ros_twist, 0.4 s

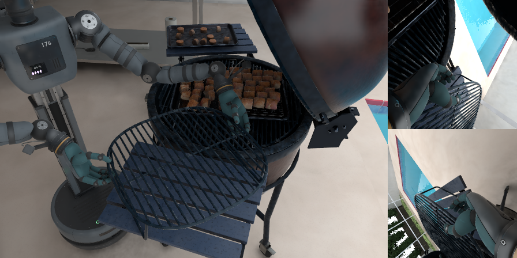R 524 -14 112, 72 69 6, 33 -27 -90, 43, tips 15 17 124, 21 75 125, 4 75 125, -12 75 122, -28 78 109. L 633 409 113, 79 -61 -5, -29 -45 84, 43, tips 15 -17 124, 21 -75 126, 4 -75 125, -13 -75 122, -28 -77 109. Camera 1102 -167 789, -56 46 -69, 63 78 0

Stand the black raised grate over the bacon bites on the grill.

right_twist: {linear: {x: 0.016, y: 0.049, z: 0.000}, angular: {x: -0.03, y: 0.00, z: 0.00}}
right_gripper: {position: 0.030}
right_thumb: {thumb_x: 0.000, thumb_y: 0.014, thumb_z: 0.000}
right_index: {index_x: 0.000, index_y: -0.016, index_z: 0.000}
right_middle: {middle_x: 0.000, middle_y: -0.012, middle_z: 0.000}
right_ring: {ring_x: 0.000, ring_y: -0.019, ring_z: 0.000}
right_little: {little_x: 0.000, little_y: -0.016, little_z: 0.000}
left_twist: {linear: {x: 0.012, y: -0.055, z: -0.001}, angular: {x: 0.00, y: 0.00, z: -0.21}}
left_gripper: {position: 0.029}
left_thumb: {thumb_x: 0.000, thumb_y: -0.013, thumb_z: 0.000}
left_index: {index_x: 0.000, index_y: 0.021, index_z: 0.000}
left_middle: {middle_x: 0.000, middle_y: 0.016, middle_z: 0.000}
left_ring: {ring_x: 0.000, ring_y: 0.016, ring_z: 0.000}
left_little: {little_x: 0.000, little_y: 0.017, little_z: 0.000}
